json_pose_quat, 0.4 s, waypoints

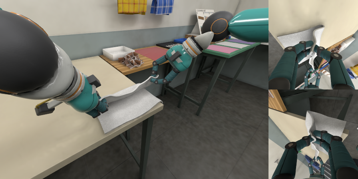R 452 -332 854, 51 39 -76, -83 1 -56, 0, tips 0 -4 142, 12 8 145, -12 6 144. L 448 -105 847, 50 -39 -78, 84 0 54, 0, tips 0 6 142, 12 -8 145, -12 -6 144. Base. Head -34 34. Camera 181 -50 1060, 68 -47 -57, -57 -82 0
{"right": {"position": [0.452, -0.332, 0.854], "rotation": [0.336, -0.701, 0.625, -0.067], "gripper": 0.000, "thumb": [0.000, -0.004, 0.142], "index": [0.012, 0.008, 0.145], "middle": [-0.012, 0.006, 0.144]}, "left": {"position": [0.448, -0.105, 0.847], "rotation": [0.330, 0.705, 0.626, 0.059], "gripper": 0.000, "thumb": [0.000, 0.006, 0.142], "index": [0.012, -0.008, 0.145], "middle": [-0.012, -0.006, 0.144]}, "base": [0.000, 0.000, 0.000], "head": [-0.602, 0.601]}

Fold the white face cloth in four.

{"right": {"position": [0.427, -0.332, 0.834], "rotation": [0.380, -0.694, 0.600, -0.115], "thumb": [0.000, 0.016, 0.130], "index": [0.012, -0.010, 0.136], "middle": [-0.012, -0.009, 0.136]}, "left": {"position": [0.424, -0.105, 0.829], "rotation": [0.375, 0.698, 0.600, 0.109], "thumb": [0.000, -0.015, 0.129], "index": [0.012, 0.010, 0.136], "middle": [-0.012, 0.011, 0.135]}}
